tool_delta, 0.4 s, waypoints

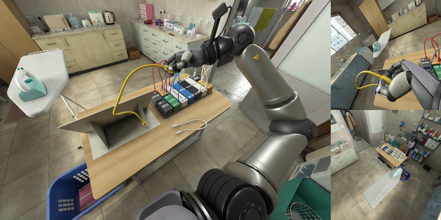R -1 159 296, -75 26 -61, -52 33 79, 3, tips 16 27 90, 15 48 92, 5 38 52, -8 36 47. Base. Head -28 48. Camera 1375, 0 74 67, 100 0 0

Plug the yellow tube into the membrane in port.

R500500500500500500497t500512493i503489493m500499501r500500500 B500500500 E501500
